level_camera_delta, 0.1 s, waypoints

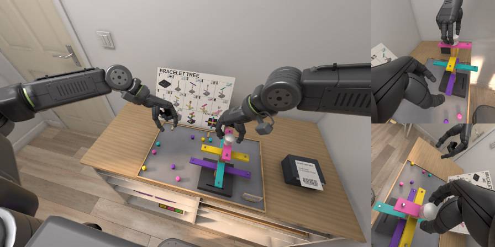R 134 367 278, 16 98 -10, -82 19 54, 39, tips 13 13 105, 20 65 106, 5 65 105, -8 34 53, -18 33 47. L -57 375 330, 22 87 -45, -91 1 -42, 17, tips 13 -19 105, 13 -61 106, 5 -36 62, -8 -34 56, -18 -33 50. Base. Camera 674, 0 74 67, 100 0 0

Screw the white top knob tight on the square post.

R500500500499415501501i501501500m500500500r500500502l500500500 L500500500t500500500i500500500m500500500r500500500l500500500 B500500500
